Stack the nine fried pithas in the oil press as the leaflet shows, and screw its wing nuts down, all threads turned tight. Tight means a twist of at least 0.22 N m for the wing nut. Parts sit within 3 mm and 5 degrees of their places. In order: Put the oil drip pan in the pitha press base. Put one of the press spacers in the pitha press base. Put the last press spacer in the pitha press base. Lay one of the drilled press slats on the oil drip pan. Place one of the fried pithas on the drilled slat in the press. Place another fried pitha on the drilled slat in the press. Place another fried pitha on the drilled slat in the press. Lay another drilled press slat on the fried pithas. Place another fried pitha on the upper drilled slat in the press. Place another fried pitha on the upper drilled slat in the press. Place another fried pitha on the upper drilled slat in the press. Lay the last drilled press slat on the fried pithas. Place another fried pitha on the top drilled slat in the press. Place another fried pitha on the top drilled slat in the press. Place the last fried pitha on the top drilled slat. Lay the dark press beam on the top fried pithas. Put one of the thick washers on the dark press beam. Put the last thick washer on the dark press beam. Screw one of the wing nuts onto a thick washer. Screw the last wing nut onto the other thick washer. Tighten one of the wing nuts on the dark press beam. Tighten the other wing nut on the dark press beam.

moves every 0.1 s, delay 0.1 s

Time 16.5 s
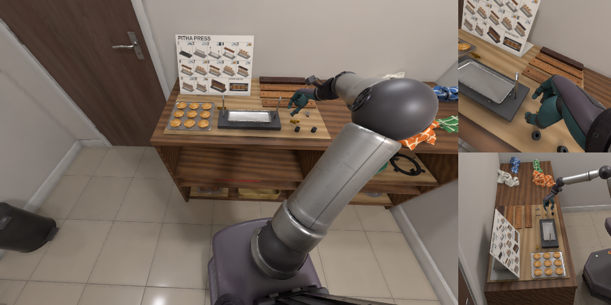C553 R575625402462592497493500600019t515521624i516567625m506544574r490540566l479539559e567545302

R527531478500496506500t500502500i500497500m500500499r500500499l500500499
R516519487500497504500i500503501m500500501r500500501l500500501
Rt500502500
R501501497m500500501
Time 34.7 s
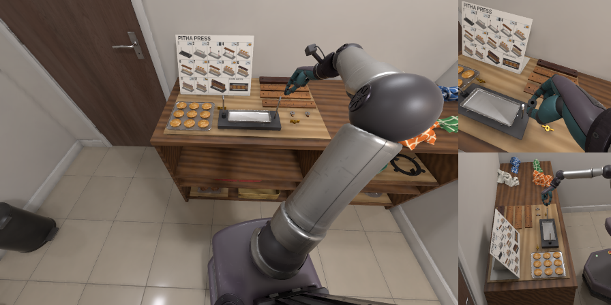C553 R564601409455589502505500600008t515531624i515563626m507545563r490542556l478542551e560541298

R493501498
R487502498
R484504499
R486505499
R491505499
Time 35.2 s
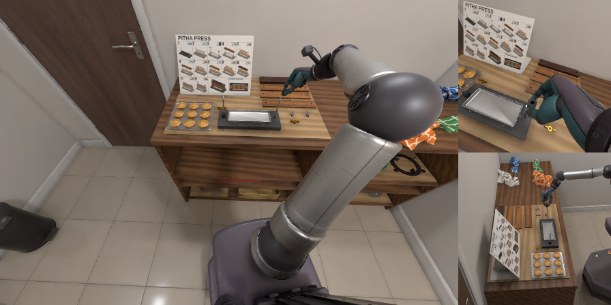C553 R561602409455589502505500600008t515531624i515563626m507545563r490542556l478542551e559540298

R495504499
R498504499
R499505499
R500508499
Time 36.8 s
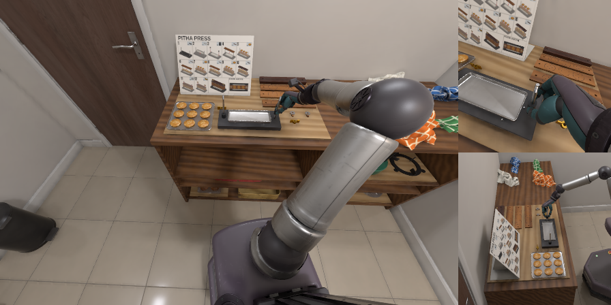C553 R559630409455589502505500600008t515531624i515563626m507545563r490542556l478542551e566545303

R500512499
R500505499
R500501499500500500500t500508498i502491498
Rt500503499i501497499
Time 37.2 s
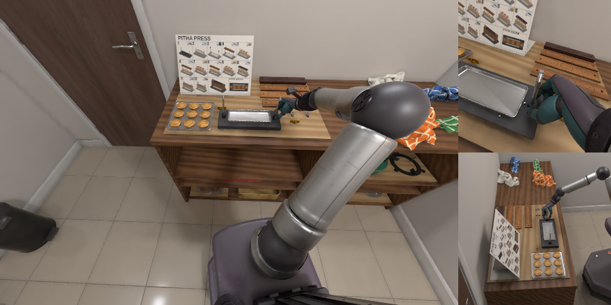C553 R559636409455589502505500600008t515531624i515563626m507545563r490542556l478542551e568548305

R500500499t500499500i500501500
Rt500497500i499503500
Rt500495500i499505500
Rt500494500i500506500m500498504r500500503l500498504
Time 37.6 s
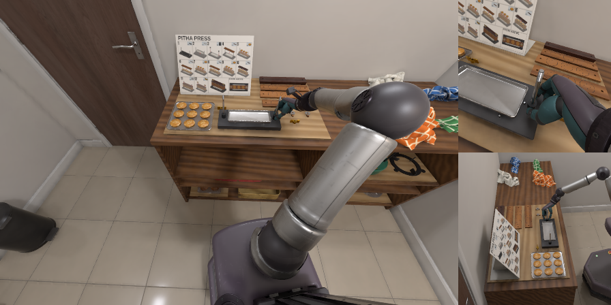C553 R559637409455589502505500600011t515529624i515565626m507545563r490542556l478542551e568548305

Rt500496500i500504500m500499504r500499504l500499503
Rt500499500i500501500m500499508r500500505l501498506
R500498499m500499507r500499504l500500503
R504491499m499500506r500500503l500500503
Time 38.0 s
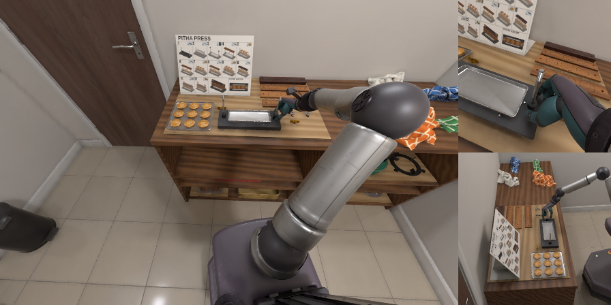C553 R559637409455589502505501600018t515524624i515570626m507544567r490542560l478540555e568548305

R507483499m499500502r500500502l500500502
R507484499m500500502r500500502
hold
Rr500499501l501500501
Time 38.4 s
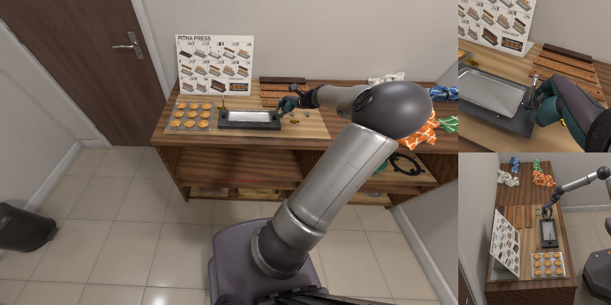C553 R560633409455589502505500600017t515524624i515570626m506543573r490542564l478540558e567547304

R500499499r500499501
Rr500499501
Rl500499501
Rt500496501i500505501m499500505r500500501
Rt500485502i502515502m499505523
Rt500474501i504527500m498527543
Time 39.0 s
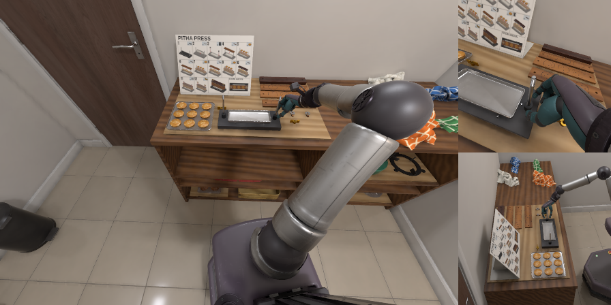C553 R561632409455589502505501600020t515522625i515573627m506543578r490540566l479539560e567547304

Rt500470498i507526498m498551543
Rt500478497i506520497m499553526
Rt500488497i505510498m503534507
Rm502518500
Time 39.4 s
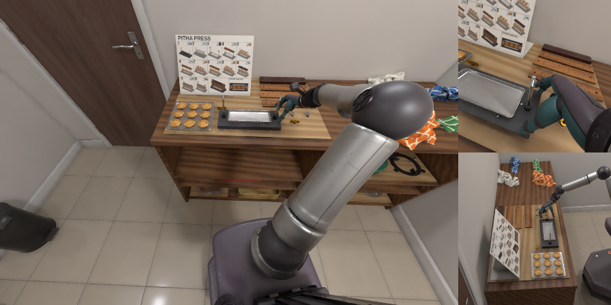C553 R561632409455589502505501600093t515491624i522603625m504595626r490540566l479539560e567547304

hold
hold
R506499508500500494500t500508502i500496501m500495500
R512499519500500488500t500517502i500488501m500488500
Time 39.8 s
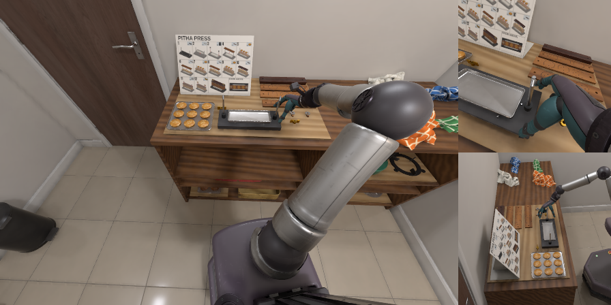C553 R561632409456590502505501600096t515489623i524603625m506605626r490540566l479539560e567547304

R520500534500500483500t500515501i500489500m500489500
R526501544500500481500t500510500i500493499m501489500
R532503551500500481500t500501499m501495500
R534505553500500481500t500502500i500496500m500495500
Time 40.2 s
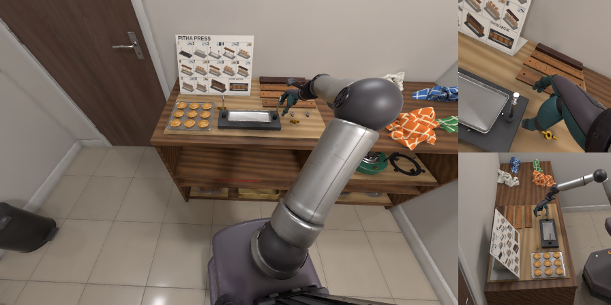C553 R569633421472596501505500600072t515505625i524592625m506592626r490540566l479539560e564550312

R534508553501501482500t500502500i500499500m500499500
R532511551501501483500t500507500i500497500m500498499r500500499l500500499
R527513543501500486500t500501500i500499500m500499500r500499500l501500500
R520513532500500490500t500505500i500496500m500496500r500500499l500500499
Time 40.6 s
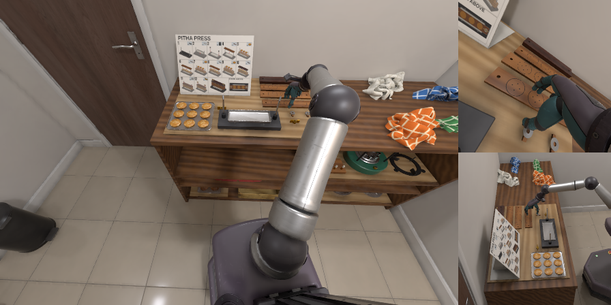C553 R583637440495600501505499600065t515509625i524589625m506589625r490540566l479539559e560566330

R512509518501500494500t500497500i500498500m500499500r500500501l500500501
R505504508i500499500
hold
hold
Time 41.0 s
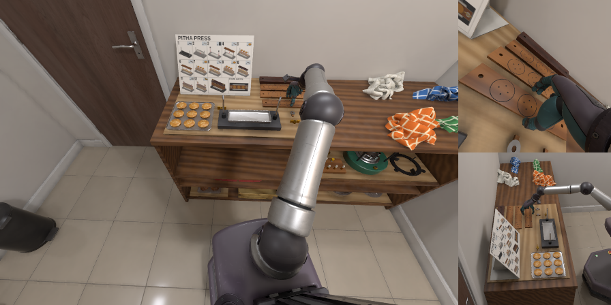C553 R586639445500600501505499600065t515507625i524587625m506587625r490540566l478539560e560571334

R500499499l501500499
R500501499
R500507499
R500515498
R500515498
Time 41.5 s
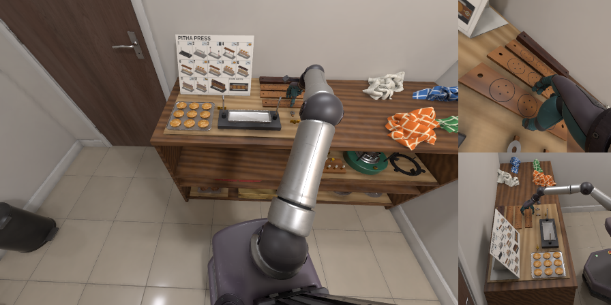C553 R586641445500600502505498600066t515506625i524587625m506588625r490540566l479539559e560572335

R500510499
R500503499
Rt500505500i500495500m500495500
R500501499t500510500
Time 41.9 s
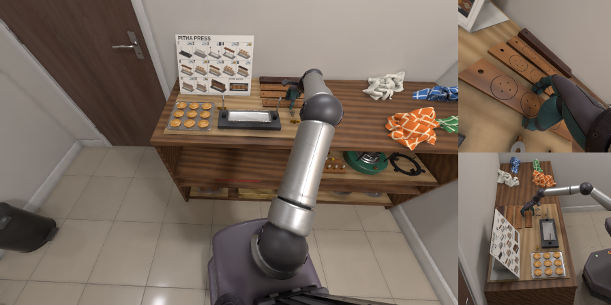C553 R586644445500600502505498600065t515506625i524586626m506587625r490540566l479539559e561573335

R500501499t500504500m500495500
Rt500504500i500501500m500495500
Rt500504500m500495500
Ri500501500m500501500
Rt500507500i500496500m500498500r500500499
Rt501516499i499491500m500493499r500500497l500500498
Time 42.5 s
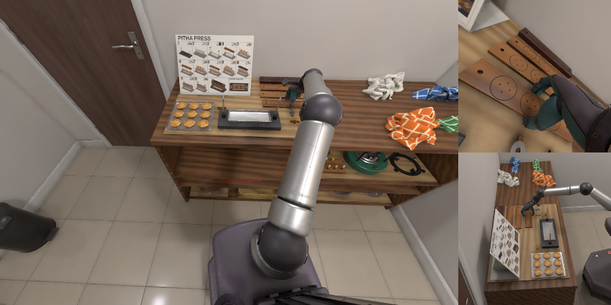C553 R586644445500600501505499600059t515509625i524584626m506582625r490540566l479539559e561573335

R499500499t501523497i499488499m500489498
R494492497i499491499r500500497l501500497
R486481494t501524496i499490498m499489497r500500497
R472470488i499489499r500500497l501501497
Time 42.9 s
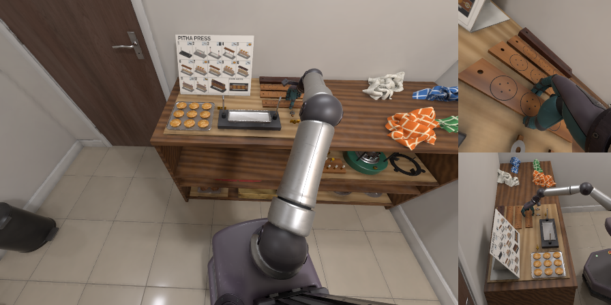C553 R586644445500600501505499600055t515511624i523580626m507580625r490540563l479539557e560573335

R460464482t501523497m500488498r500500497
R451463479i500489499r500500497l500500498
R448462478r500500497l500500498
R448462478
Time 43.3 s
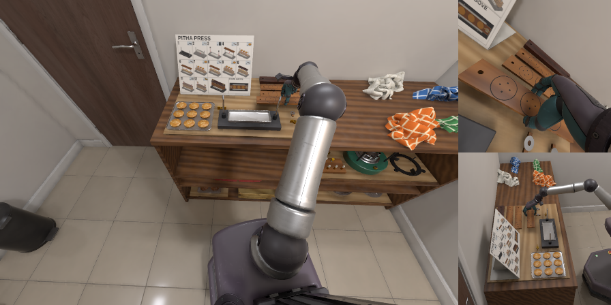C553 R574634440500600502505498600055t515511624i523581626m507580625r491540560l479540554e553561329

R448461478
R449461478m499488497r499501499l500501499
R449461477
R448462477499500500500
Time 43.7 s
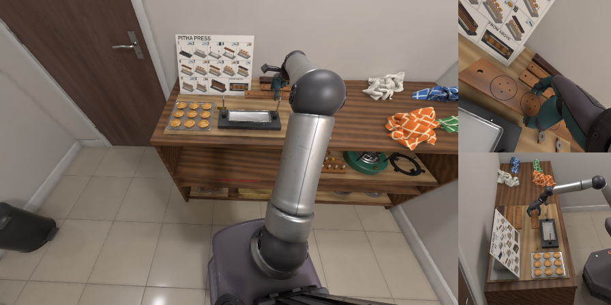C553 R554619432500600502505498600054t515511624i524580626m507580625r490540558l479540552e540547317

R448462477r500501499l500501499
R448464478
R450467478
R457476481r500502499
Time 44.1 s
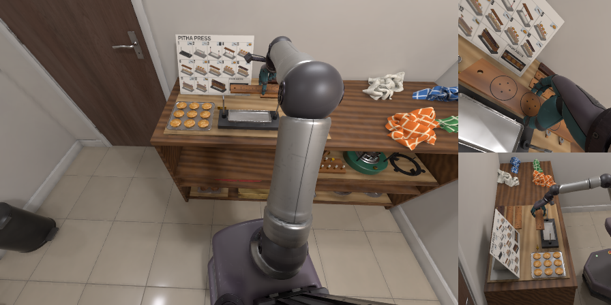C553 R536607425500600501505499600054t515511624i524580626m506580625r490541557l478541551e532540308

R467486485
R480494491
hold
R498499498
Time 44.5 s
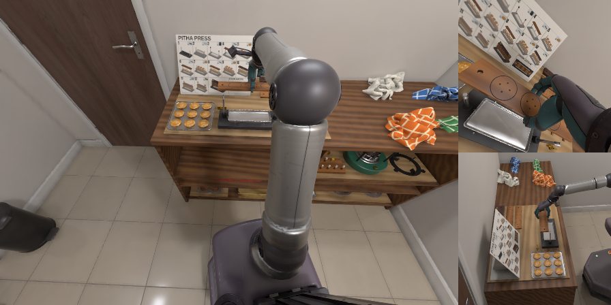C553 R525602421500600501505499600054t515511624i524580626m506580625r490543556l478541551e529539305

hold
hold
R503501488
R506504477
R508506470
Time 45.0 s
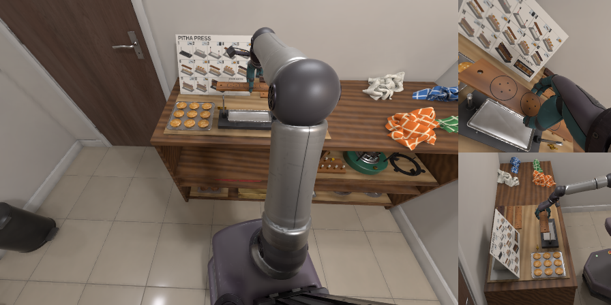C553 R525602420500600501505499600054t515511624i524580626m506580625r490543556l478541551e528538303

R507506473
R505506483
R502505492
R501504497
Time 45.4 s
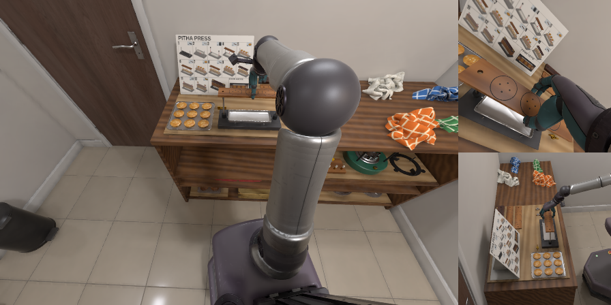C553 R527605411500600501505499600054t515511624i524580626m506580625r490543556l478541551e529535296

R501504499
R501504499
R501504499
hold
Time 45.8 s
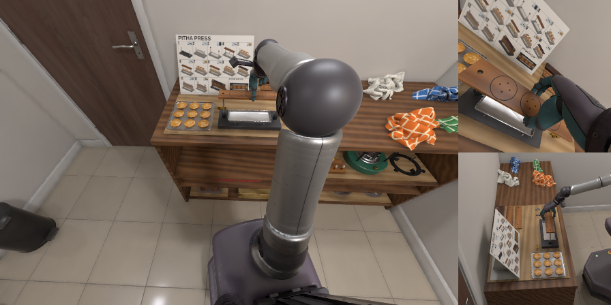C553 R527606411500600501505499600054t515511624i524580626m506580625r490543556l478541551e529535296

hold
hold
R500503497506500500500
R500506496510500500500
